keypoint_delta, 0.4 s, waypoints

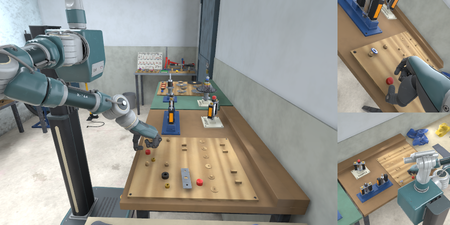R -80 420 636, 0 100 0, 95 0 31, 18, tips 17 24 107, 17 69 108, 7 44 74, -10 40 66, -21 39 60. Base. Camera 440, 0 38 92, 100 -1 0

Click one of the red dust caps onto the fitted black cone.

R502520500504500502495500499t500500500i500500500r500500500l500500499 B500500500
